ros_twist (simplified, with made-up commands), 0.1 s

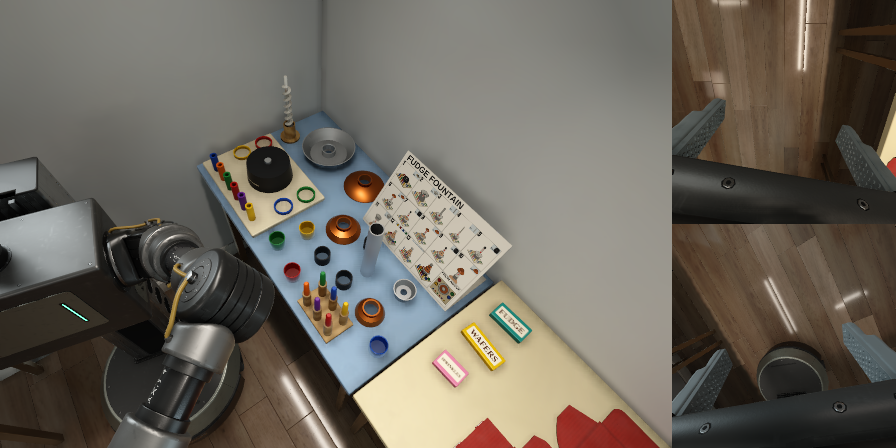R 605 -299 1088, 17 17 -97, -3 -98 -17, 110. L 552 253 1091, 0 0 -100, 0 100 0, 110. Base. Camera 569 427 1867, -49 24 -83, 38 92 4

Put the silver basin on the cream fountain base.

right_twist: {linear: {x: 0.000, y: 0.000, z: 0.000}, angular: {x: 0.00, y: 0.00, z: 0.00}}
right_gripper: {position: 0.110}
left_twist: {linear: {x: 0.000, y: 0.000, z: 0.000}, angular: {x: 0.00, y: 0.00, z: 0.00}}
left_gripper: {position: 0.110}
cmd_vel: {linear: {x: 0.023, y: 0.000}, angular: {z: 0.09}}
